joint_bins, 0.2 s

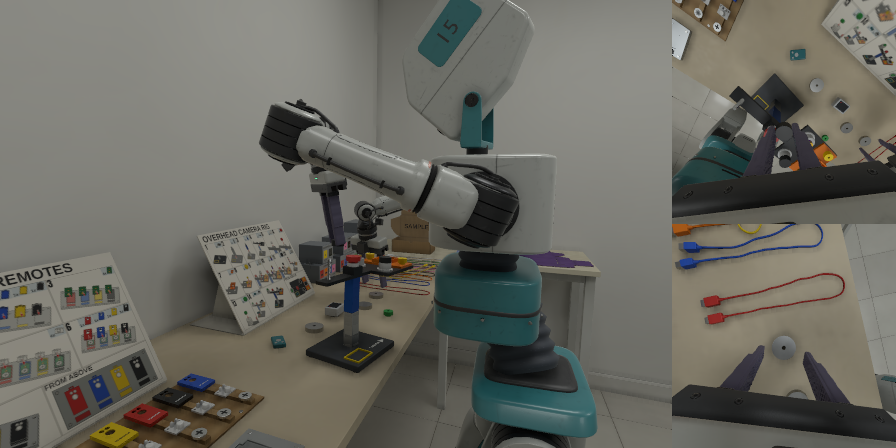R joints 101 67 -116 99 -95 84 144, 425 -440 60, -8 -20 -98, -93 38 0, 72. L joints 113 15 -90 90 -59 92 120, 384 -10 277, -14 -10 -98, 68 -73 -2, 30. Torso joints 354. Base. Camera 13 863 429, 39 -91 -12, -92 -39 0

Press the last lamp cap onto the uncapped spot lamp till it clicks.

128 128 128 128 128 128 128 143 132 103 130 115 131 122 148 0 128 128 128 128
